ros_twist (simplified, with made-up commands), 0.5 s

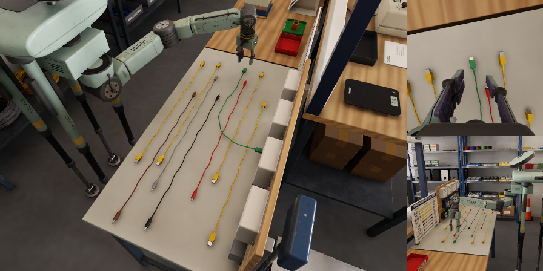R 667 527 899, 3 19 -98, 98 -19 0, 46. Base. Camera 882 -548 1664, -23 56 -79, 92 38 0

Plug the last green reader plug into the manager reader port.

twist: {linear: {x: -0.007, y: 0.026, z: -0.059}, angular: {x: 0.00, y: -0.02, z: 0.32}}
gripper: {position: 0.046}
cmd_vel: {linear: {x: 0.000, y: 0.000}, angular: {z: 0.000}}
